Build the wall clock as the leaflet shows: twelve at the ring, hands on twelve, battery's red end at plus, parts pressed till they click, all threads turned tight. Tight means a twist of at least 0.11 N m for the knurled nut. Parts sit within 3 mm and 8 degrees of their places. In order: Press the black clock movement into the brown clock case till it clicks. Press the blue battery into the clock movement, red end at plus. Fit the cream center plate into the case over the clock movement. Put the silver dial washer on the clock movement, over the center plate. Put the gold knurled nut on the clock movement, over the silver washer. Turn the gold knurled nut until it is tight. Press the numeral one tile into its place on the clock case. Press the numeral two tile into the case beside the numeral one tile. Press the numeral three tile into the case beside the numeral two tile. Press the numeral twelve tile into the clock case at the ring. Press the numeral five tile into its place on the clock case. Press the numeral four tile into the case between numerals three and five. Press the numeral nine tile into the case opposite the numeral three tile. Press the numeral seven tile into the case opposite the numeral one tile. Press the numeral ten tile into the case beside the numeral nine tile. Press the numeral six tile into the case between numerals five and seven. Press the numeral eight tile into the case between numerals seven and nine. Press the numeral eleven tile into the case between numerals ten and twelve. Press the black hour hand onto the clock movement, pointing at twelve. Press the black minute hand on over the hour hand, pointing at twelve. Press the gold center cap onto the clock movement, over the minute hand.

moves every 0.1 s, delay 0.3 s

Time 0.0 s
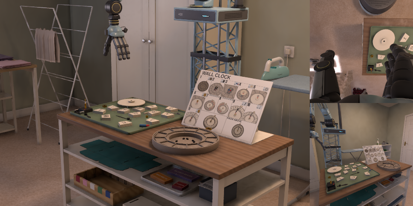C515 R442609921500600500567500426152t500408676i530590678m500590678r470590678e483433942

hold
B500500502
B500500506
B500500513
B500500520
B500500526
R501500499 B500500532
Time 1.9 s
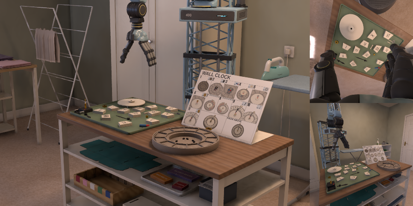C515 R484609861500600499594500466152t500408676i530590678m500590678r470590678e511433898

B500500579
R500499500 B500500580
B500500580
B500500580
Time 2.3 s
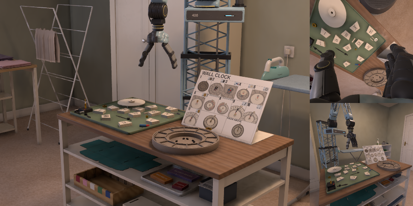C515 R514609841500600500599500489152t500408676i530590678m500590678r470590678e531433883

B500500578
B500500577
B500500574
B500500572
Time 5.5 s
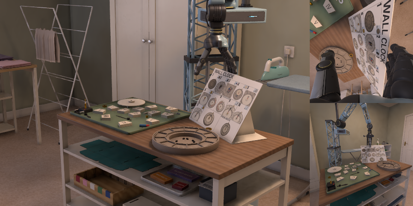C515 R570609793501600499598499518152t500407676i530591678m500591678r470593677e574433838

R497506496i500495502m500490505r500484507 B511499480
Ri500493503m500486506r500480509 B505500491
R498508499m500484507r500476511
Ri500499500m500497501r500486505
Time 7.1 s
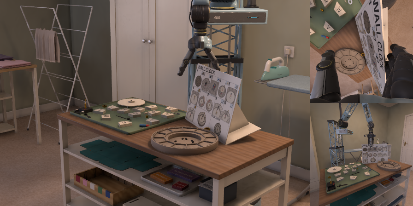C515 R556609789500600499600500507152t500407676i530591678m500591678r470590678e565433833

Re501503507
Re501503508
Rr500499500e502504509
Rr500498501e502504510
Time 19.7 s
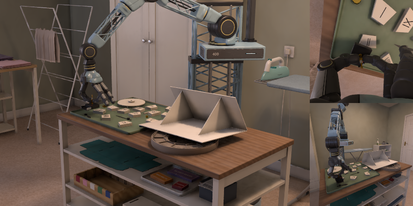C515 R423661836505600497590494457006t500483658i530611668m500512660r470611667e498513874

R548499454
R548499454
R549499454
R548498454500499500500
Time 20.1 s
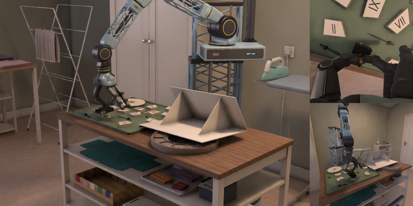C515 R444660816505600497590494457006t500483658i530611668m500512660r470611667e508508861

R548498454
R548499454e529497470
R549499454500499499500e530498470
R549499454e529500472
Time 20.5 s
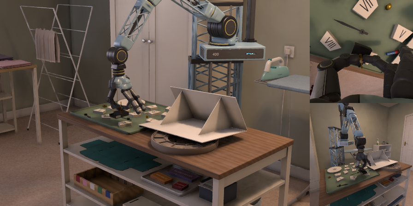C515 R464660795505600497590494458006t500483658i530611668m500512660r470611667e519505849

R548499454
R548499454
R548498454499499500500
R548498454
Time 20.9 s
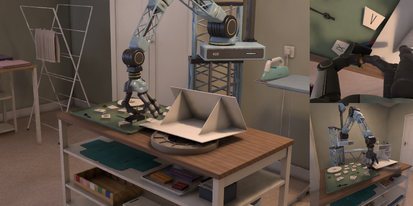C515 R486659775506600497591493459006t500483658i530611668m500512660r470611667e532505836

R548499454
R548499454
R548499455
R547500456
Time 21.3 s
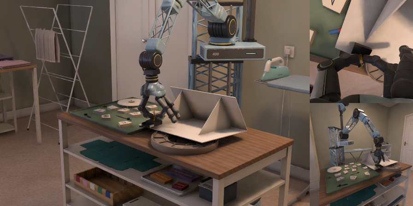C515 R506659755506600497591493459006t500483658i530611668m500512660r470611667e544508825

R544501458
R534504467500499501500
R523506478
R512506489499500500500
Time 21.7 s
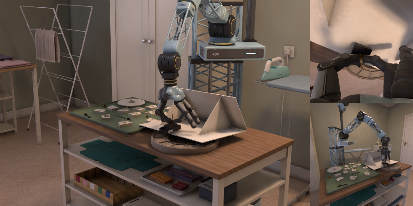C515 R527659735506600497591493459006t500483658i530611668m500512660r470611667e557514816

R504504496
R500502500
hold
R500501500
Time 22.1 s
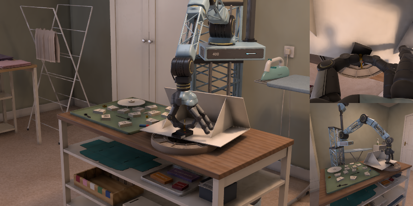C515 R536661727506600497591494460006t500483658i530610668m500512660r470611667e561518812

hold
hold
hold
R497488500e503494502
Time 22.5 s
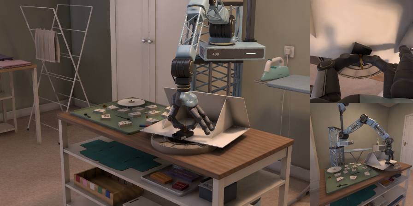C515 R536662727506600496591493460006t500483658i530610668m500512660r470611667e561518812

R492475500
R482465503
R471464509
R459474516
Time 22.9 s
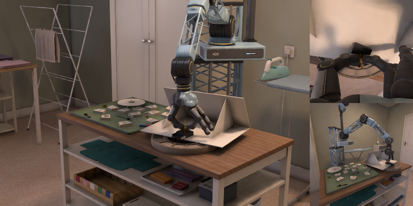C515 R535659726506600496591493460006t500483658i530610668m500512660r470611667e561515813

R454488523
R452496529
R453499532
R456500536
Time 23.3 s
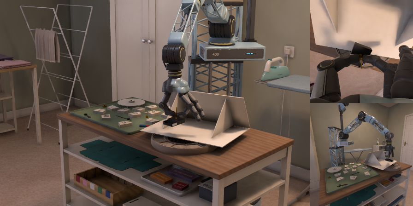C515 R521646732505600496591493460006t500483658i530610668m500512660r470611667e553508820

R459501538
R461501541e480491518
R462501543
R463502543501500500500
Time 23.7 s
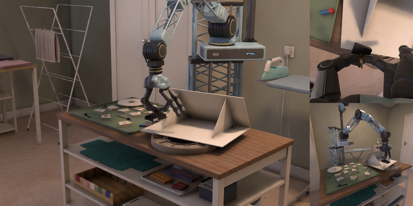C515 R501646746506600496591493460006t500483658i530610668m500512660r470611667e542505829

R464502544
R465502544
R465501544
R464502544
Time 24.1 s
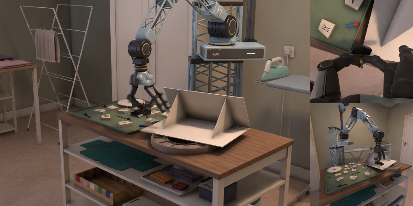C515 R484647765506600497591493460006t500483658i530610668m500512660r470611667e533502838

R464504544
R466509543
R468516541
R473529534e478517510
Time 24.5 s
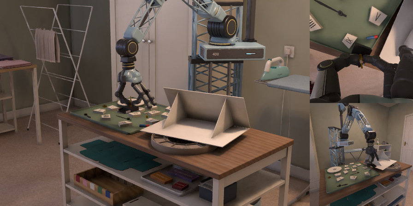C515 R469648784506600497592494460006t500483658i530610668m500512660r470611667e523500848

R479538525e479524504
R489536513e484524499
R496527506e491518497
R500516502e496510497
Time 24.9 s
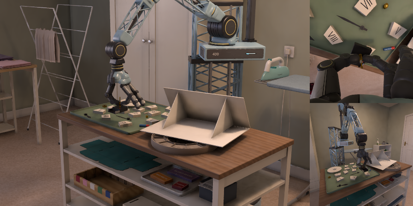C515 R456657801506600497592493460006t500483658i530610668m500512660r470611667e513507854

R501508500e498505498
R500505499e499503499
R500504500e500503498
R500503500
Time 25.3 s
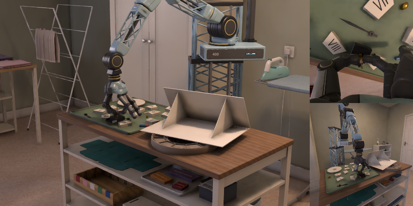C515 R454668803506600497591493460006t500483658i530610668m500512660r470611667e510513853

R501503500
hold
hold
hold
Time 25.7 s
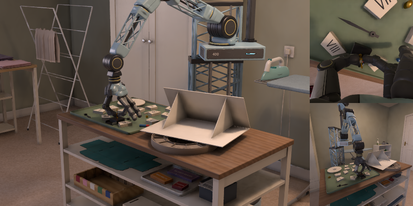C515 R454670803506600497591494460006t500483658i530610668m500512660r470611667e510514852

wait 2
Rt500501500m500499499
Rt500501500m500499500
Rt500499500m500501500
Rm500501500
Rt500498500m500502500
Rt500498500m500502500
Rt500494500i500501499m500505500r500501499
Rt500493500i500508495m500508500r500507495
Rt500495500i500511492r500510493
Rt500498500i500511492r500510492
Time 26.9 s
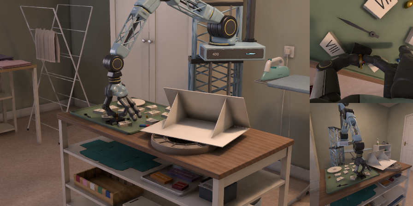C515 R454670803506600497591494460011t500480658i530610668m500515660r470611667e510514852

Rt500501500i500506495r500507494
Rt500501500i500505496r500505496
R500498500i500503497
R500495500i500502498
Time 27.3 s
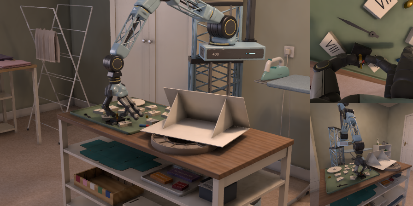C515 R454670803506600497591494460023t500475658i530621660m500521660r470621660e510514852

R500488500i500503497
R500480500
R501471499
R502465498
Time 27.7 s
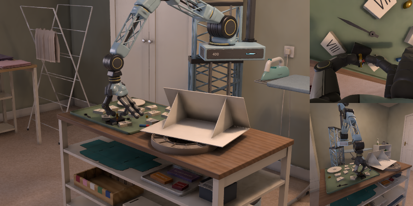C515 R454668803506600497591494460022t500476658i530622660m500522660r470625657e511512853

R504461496
R508462495
R511469495
R510479495
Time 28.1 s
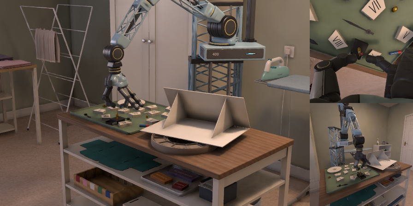C515 R455653802505600497592494460022t500476658i530622660m500522660r470625657e515503856

R506488496
hold
hold
hold
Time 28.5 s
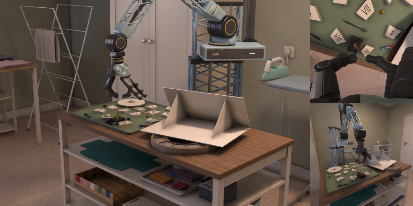C515 R459643800505600497591494460022t500476658i530622660m500522660r470625657e520496857

Rt500497503i500502498m500503503r500499501
Rt500483514i500494504m500517513r500491507
Rt500461521i500483511m500542520r500482513
Rt500444517i500475515m500557516r500472518
Rt500445506i500482510m500551505r500474514
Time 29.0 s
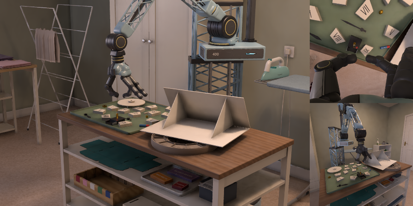C515 R459643800506600497591494460025t500475659i530621660m500523662r470624658e520496857

Rt500466500m500531498r500482509
Rt500480496i500493502m500514497
hold
hold
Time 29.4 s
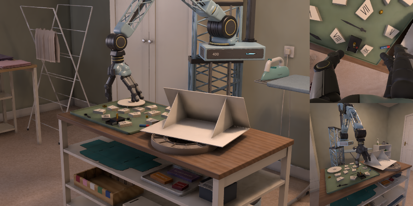C515 R459643800506600497591494460139t500420679i530596676m500582680r470596676e520496857

R509495493t500502499i500496500m500496500r500496500
R519490486502501499500t500506500i500493500m500492500r500492500
R528487479508502496500t500510500i500491500m500490500r500490500
R532487475513502494500t500510500i500490500m500490500r500490500
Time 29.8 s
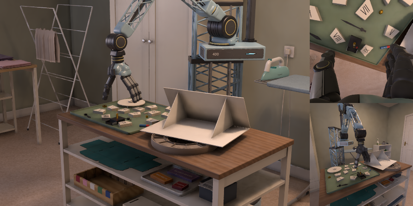C515 R459643800506600497591494460152t500408676i530590678m500590678r470591678e521495856

R534488472515503493500t500510500i500489500m500490500r500490500e522516462
R536488472517503493500t500508500i500489500m500489500r500489500e520522462
R537490472517503493500t500507500i500489500m500489500r500489500e515527464
R536494474517503492500t500506500i500489500m500489500r500489500
